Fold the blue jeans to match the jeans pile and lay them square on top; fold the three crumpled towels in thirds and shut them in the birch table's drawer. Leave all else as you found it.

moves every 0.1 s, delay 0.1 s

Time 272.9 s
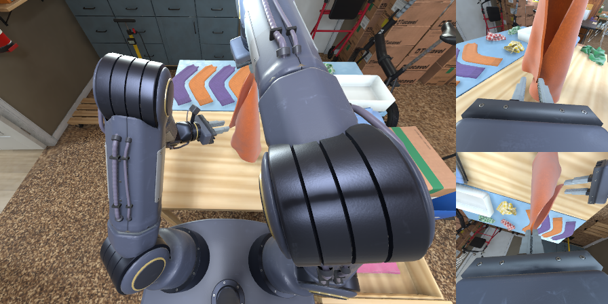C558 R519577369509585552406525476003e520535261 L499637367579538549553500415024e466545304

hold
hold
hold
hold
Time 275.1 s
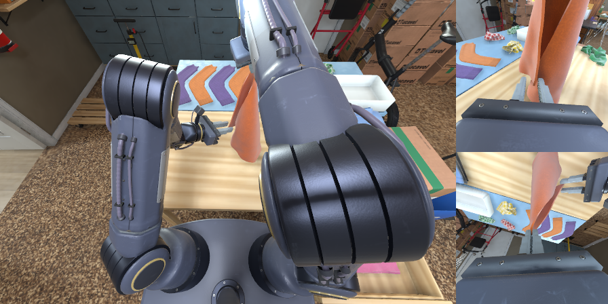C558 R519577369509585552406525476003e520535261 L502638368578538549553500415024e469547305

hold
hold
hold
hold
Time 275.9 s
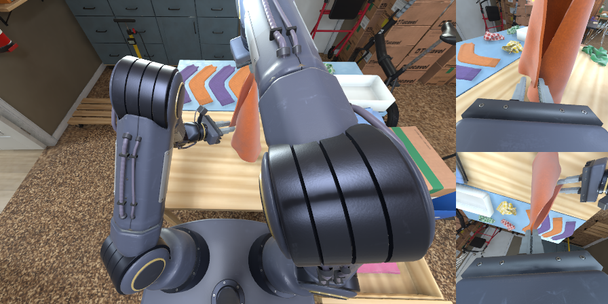C558 R519577369509585552406525476003e520535261 L504640369578538549553500415024e470548306

hold
hold
L501499498500500500476
L502499497
hold
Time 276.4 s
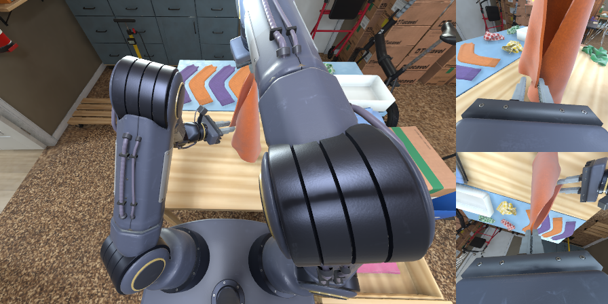C558 R519577369509585552406525476003e520535261 L504640369578538549553500415024e470548306

hold
hold
hold
hold
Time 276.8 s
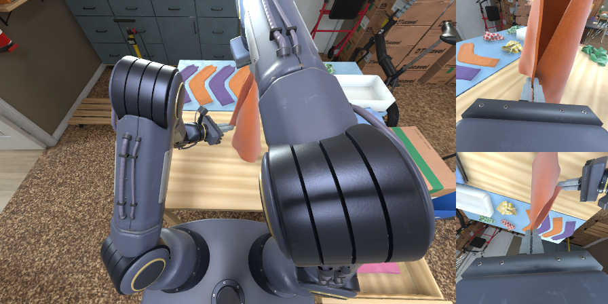C558 R519577369509585552406525476003e520535261 L505639369578538549553500415003e470548305

hold
hold
hold
hold
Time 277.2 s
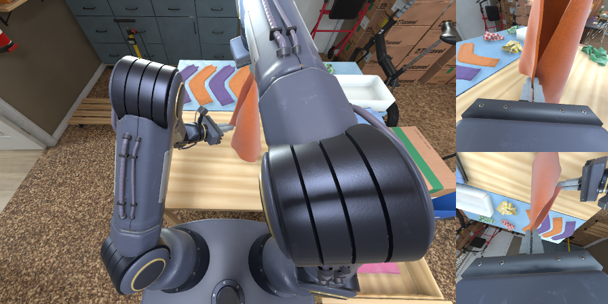C558 R519577369509585552406525476003e520535261 L505639369579538549553500415003e470548305

hold
hold
hold
hold
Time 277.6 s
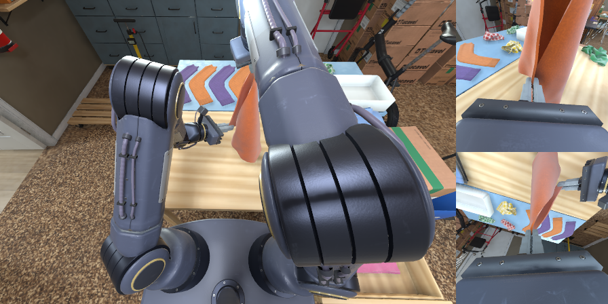C558 R519577369509585552406525476003e520535261 L505639369579538549553500415003e470548305

R504500500500496499500e501500501 L494495500500501503500
R508500501500491499500e504499502 L489489502500503507500
R510500502499489499500 L486486503500504509500
R511500502499489499500 L486485503500504510500
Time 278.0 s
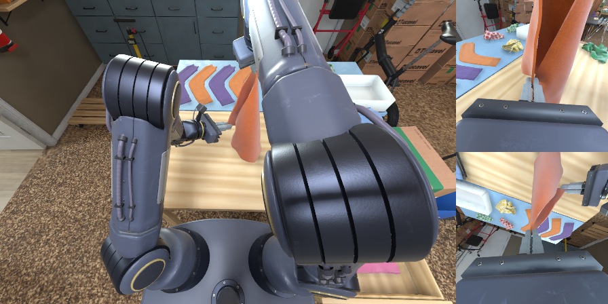C558 R520578369508585552408526472003e520534261 L503638369578541548552501414003e469545303

R510500502500488499500 L486485504500504511500
R510500502500487499500 L485484504500504511500
R510501502499487499500 L485482504500504511500
R510502503499486499500 L484481504500504511500
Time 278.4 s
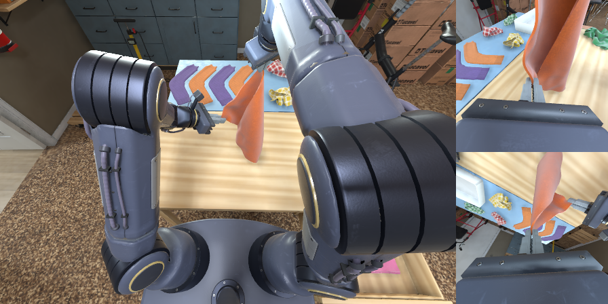C558 R525578371499586552416527453003e528532262 L496631371573554542544510411003e466540296

R509502503499486499500 L485481503500505511500
R509502502499486499500 L486480504500505512500e507496489
R508503502499485498500e521498510 L486479504499505513500
R508504503499485498500 L487479504499505513500
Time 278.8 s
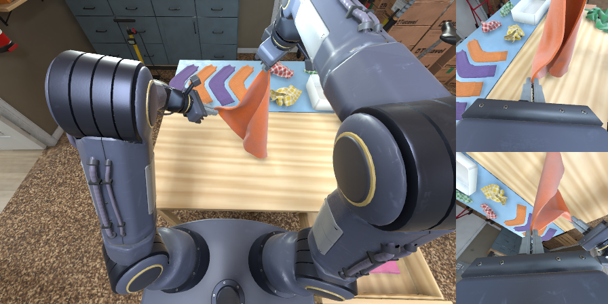C558 R529579373489587549428527436003e537530266 L489623373565566537536517408003e466537290

R507504503499485499500 L487478504500505512500
R506505502499485499500 L487477504500504512500
R505505502499486499500 L489477504500504512500
R504506503499486499500 L491478504500505512500
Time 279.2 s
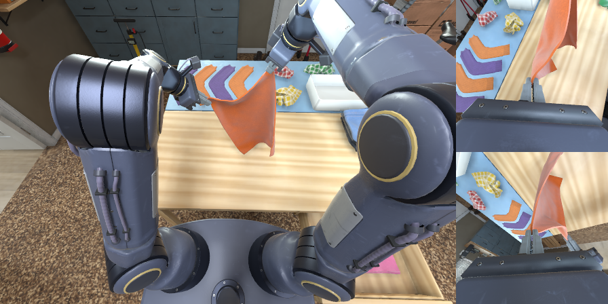C558 R532582374481588544446527421003e544530270 L482613375553578533526522406003e469536286

R503506503499486499500 L491477504500505511500e510503501
R503506503499486499500 L491477504500505511500
R502506502499486498500 L493479503499504511500
R501507502499487498500 L493478503500504511500
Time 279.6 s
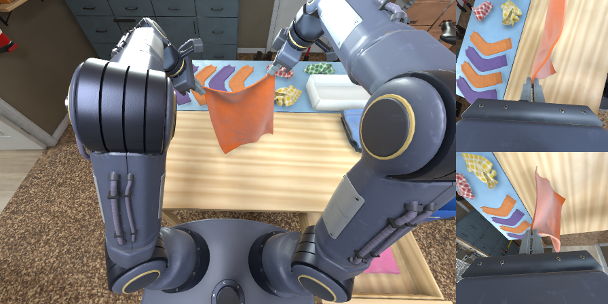C558 R533585376474589537464527411003e547532276 L478603378541587529515525404003e473537286

R500506503499488499500 L494479503500504510500
R500506502499488499500 L494479503500504510500
R500505502500489499500 L495481503500504509500
R500505501500490499500 L496483502500504508500e506506507
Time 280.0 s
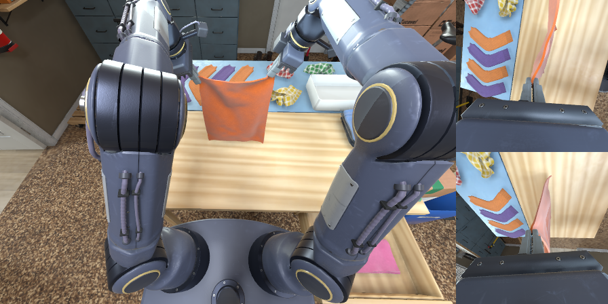C558 R534588378469590530483526405003e548534281 L475594379528592527505526404003e475538287

R500502500 L497490500500502505500
R500501499500498500500
R499499499500499500500
R500499499 L500499499
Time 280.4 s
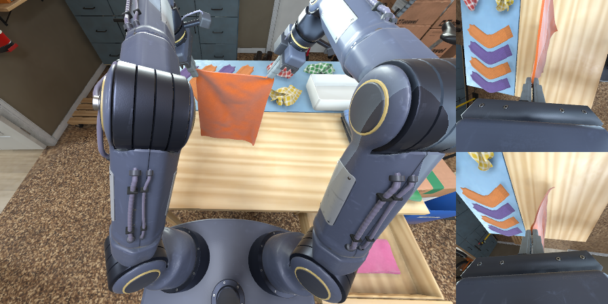C558 R534589378467590527492526404003e549534284 L474589380521594526500526403003e477539288

hold
hold
hold
hold
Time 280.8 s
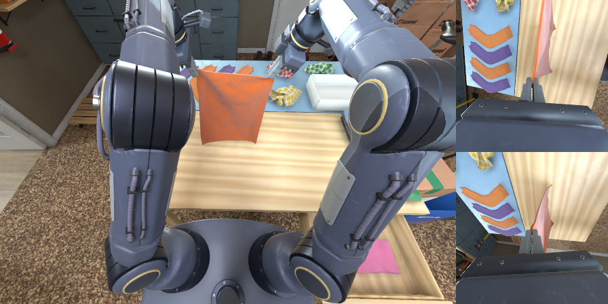C558 R534589379467590527492526404003e549535284 L474589380522594526500526404003e477539288

hold
hold
hold
hold
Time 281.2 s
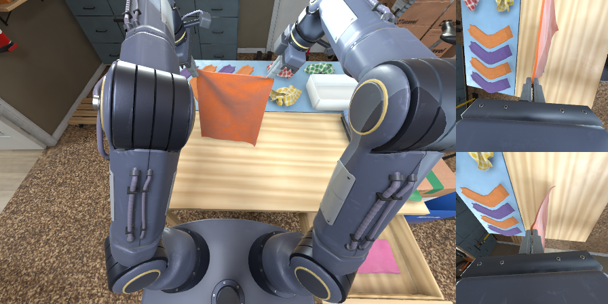C558 R534589379467590527492526404003e549535284 L474589380522594526500526404003e477539288

hold
hold
hold
hold
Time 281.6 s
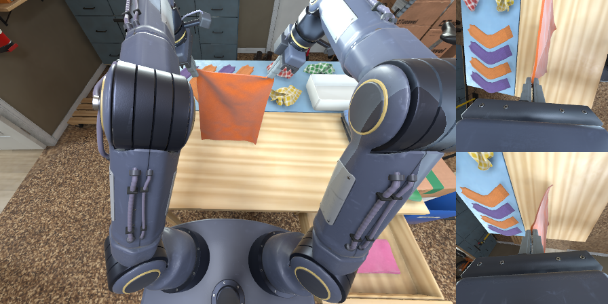C558 R534589379467590527492526404003e549535284 L474589380522594526500526404003e477539288

hold
hold
hold
hold
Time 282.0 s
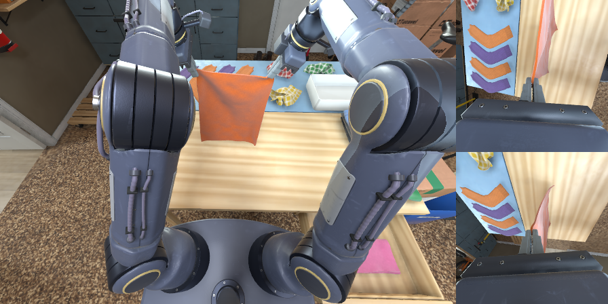C558 R534589379467590527492526404003e549535284 L474589380522594526500526404003e477539288

hold
hold
hold
hold
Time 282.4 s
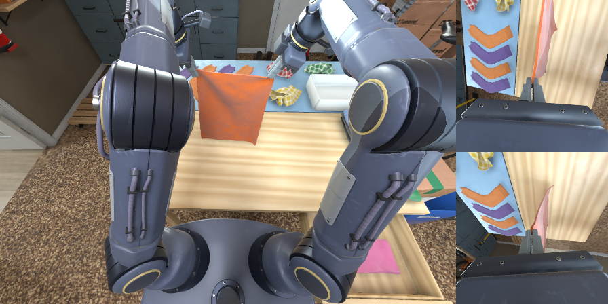C558 R534589379467590527492526404003e549535284 L474589380522594526500526404003e477539288

hold
hold
hold
hold
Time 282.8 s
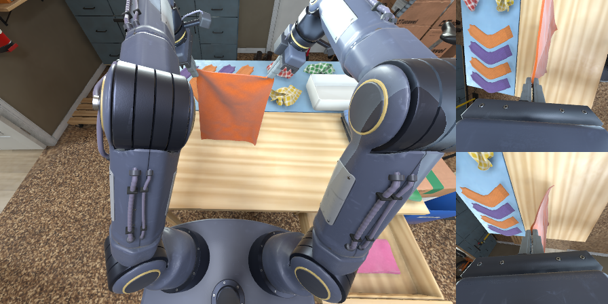C558 R534589379467590527492526404003e549535284 L474589380522594526500526404003e477539288

hold
hold
hold
hold
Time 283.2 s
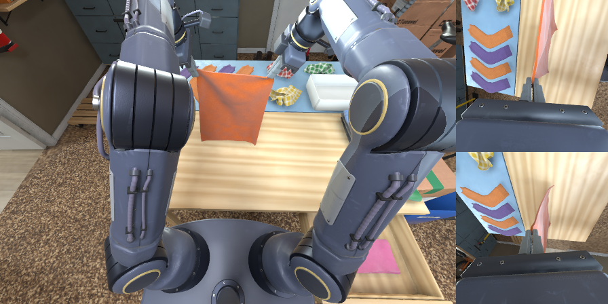C558 R534589379467590527492526404003e549535284 L474589380522594526500526404003e477539288

hold
hold
hold
hold
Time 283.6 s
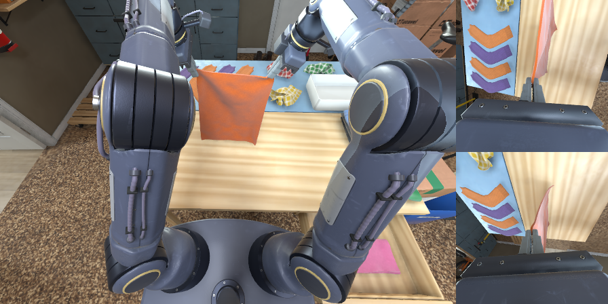C558 R534589379467590527492526404003e549535284 L474589380522594526500526404003e477539288

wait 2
R501500508502500500500 L499499509502500500500
R502500518505501499500 L498500519505500500500
R502501523506501499500 L498501524506500500500
R502502522506501500500 L498502523506500500500
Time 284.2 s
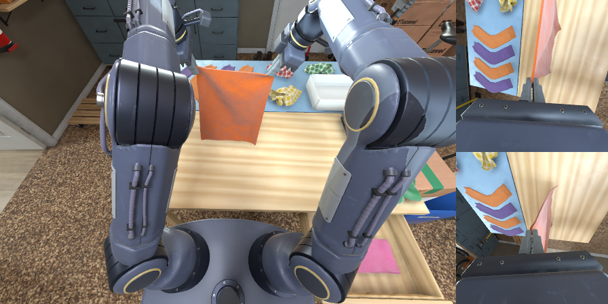C558 R534589383468590530491529405003e548536287 L474589385522593529500529404003e476541291

R502504522507501500500 L499503522507500500500
R502506522507501499500 L500505522507500499500e503508513
R501510522506501498500 L500510522506499499500
R501515521505502497500 L500516521505499500500
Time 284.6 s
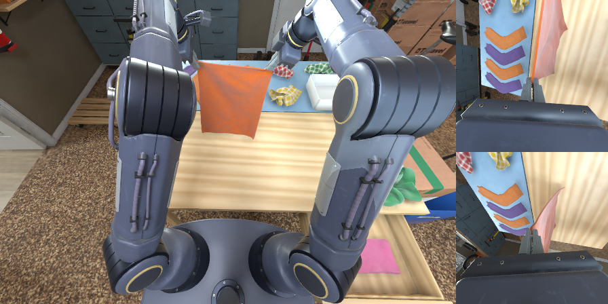C558 R535592393469587539490538408003e547538292 L474591395522590537500538407003e476544296

R500519511 L500519511504500500500
R500520498502500499500 L500520499
R500522488502500499500 L500521488
R500522482 L499522482
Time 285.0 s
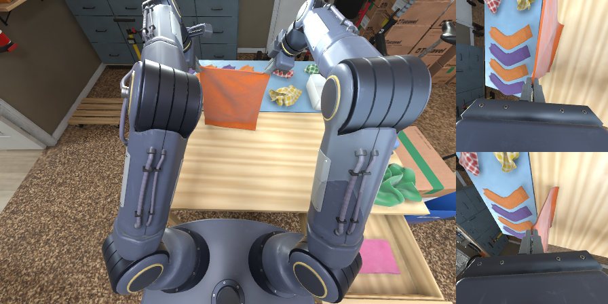C558 R536600398472586543490542410003e546540295 L474600400522588542501543410003e478546299

R499523480 L499523480e506495487
R499521480 L499521479e506495487
R499520478e500494489 L499520478e504494486
R499518475 L499518476e501493485
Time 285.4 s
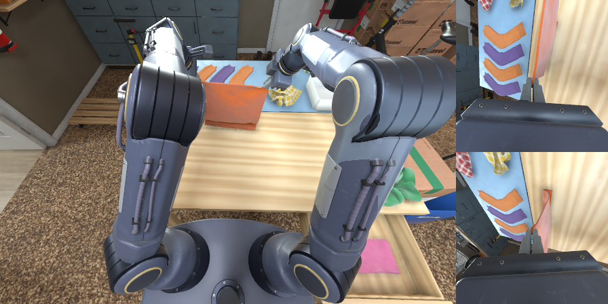C558 R535610391472585544490543410003e547537290 L474610393522588542501543410003e479543293

R499517474 L498517474e500493485
R499517474 L498517473
R499517474 L499517474
R499518473 L499518474
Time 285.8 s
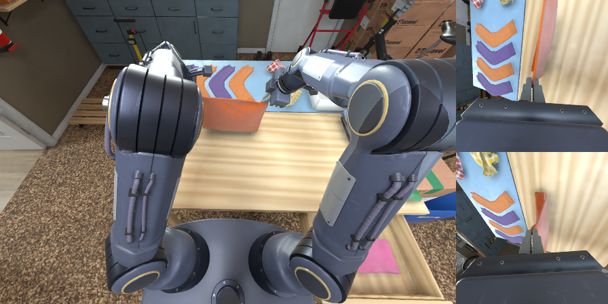C558 R535618380472585544490543410003e549534283 L473618382522588542501543410003e479539286

R499517473499500500500 L499517474
R499518474 L499518473e498495489
R499518475499500500500 L499518474499500500500
R499518474498500500500 L498518475498500500500
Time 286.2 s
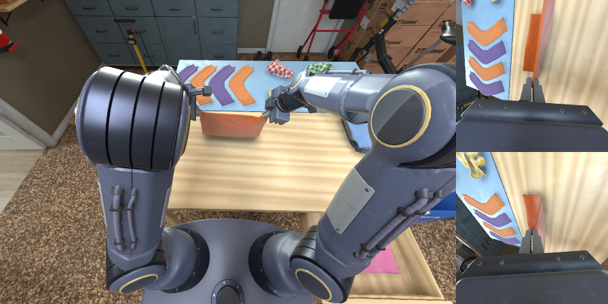C558 R534627369472586543490542410003e552532278 L473627371522588542501543410003e477536280

R499518474498499500500 L498517475498500500500
R499518475498499500500 L499518474498500500500
R500517475498500500500 L500518474498500500500
R500517475498500500500 L499517475498500501500e497499496
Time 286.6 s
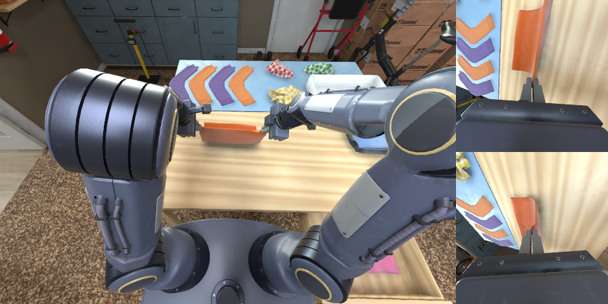C558 R534635358471587541491540409003e555532276 L473635360522589540501540409003e474534277

R499517476498500500500 L499517476498501501500e498499497
R499517477498500500500 L499517477498501500500e494498499
R499517476497499499500 L498517476497500500500
R499516476497499500500 L498516476497500500500
